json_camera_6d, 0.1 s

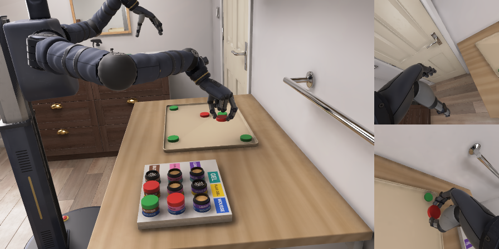R 118 -30 1036, 6 92 38, 92 10 -39, 32, tips 15 24 124, 24 71 125, 6 72 125, -10 42 56, -22 42 51. L -188 -449 1491, 6 92 38, -95 17 -28, 96, tips 15 12 123, 21 -106 124, 4 -106 125, -13 -107 122, -28 -104 102. Base. Camera 467, -6 -92 -38
{"right": {"position": [0.118, -0.030, 1.036], "rotation": [0.398, -0.376, 0.837, 0.915, 0.098, -0.391], "gripper": 0.032, "thumb": [0.015, 0.024, 0.124], "index": [0.024, 0.071, 0.125], "middle": [0.006, 0.072, 0.125], "ring": [-0.010, 0.042, 0.056], "little": [-0.022, 0.042, 0.051]}, "left": {"position": [-0.188, -0.449, 1.491], "rotation": [0.321, 0.346, -0.882, -0.945, 0.173, -0.276], "gripper": 0.096, "thumb": [0.015, 0.012, 0.123], "index": [0.021, -0.106, 0.124], "middle": [0.004, -0.106, 0.125], "ring": [-0.013, -0.107, 0.122], "little": [-0.028, -0.104, 0.102]}, "base": [0.000, 0.000, 0.000]}

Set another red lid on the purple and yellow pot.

{"right": {"position": [0.104, -0.009, 0.988], "rotation": [0.437, -0.369, 0.821, 0.898, 0.119, -0.425], "gripper": 0.017, "thumb": [0.019, 0.055, 0.113], "index": [0.022, 0.055, 0.121], "middle": [0.006, 0.057, 0.120], "ring": [-0.010, 0.043, 0.056], "little": [-0.021, 0.042, 0.051]}, "left": {"position": [-0.188, -0.449, 1.490], "rotation": [0.321, 0.347, -0.881, -0.945, 0.174, -0.276], "gripper": 0.096, "thumb": [0.015, 0.012, 0.123], "index": [0.021, -0.106, 0.124], "middle": [0.004, -0.106, 0.125], "ring": [-0.013, -0.107, 0.122], "little": [-0.028, -0.104, 0.102]}, "base": [0.000, 0.000, 0.000]}
